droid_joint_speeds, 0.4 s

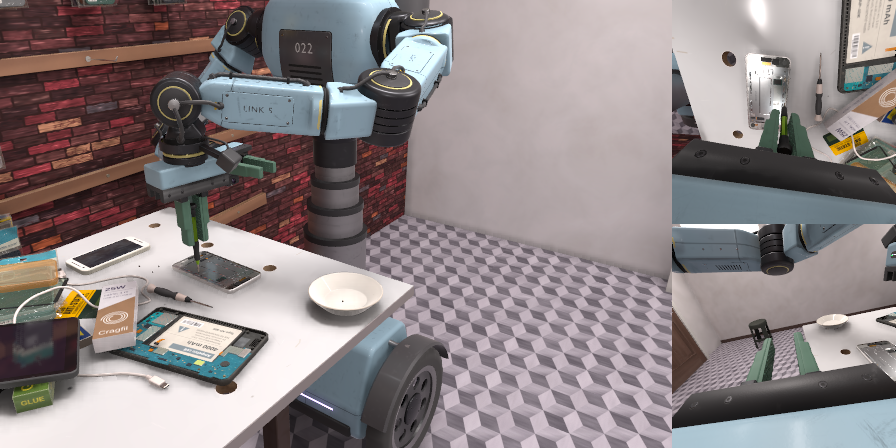R joints 27 31 -54 113 -66 36 -70, 325 69 119, -5 100 0, 100 5 -1, 28. L joints 76 21 -74 72 74 -96 -51, 542 125 80, -1 0 -100, 99 -15 -1, 14. Torso joints 193. Camera 1041 752 427, -75 -54 -39, -58 81 0

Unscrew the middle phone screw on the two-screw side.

[0.00, 0.00, 0.00, 0.00, 0.00, 0.00, 0.00, 0.74, 0.09, 0.03, -0.17, 0.00, 0.13, 0.10, -2.09, 1.00, 0.001]
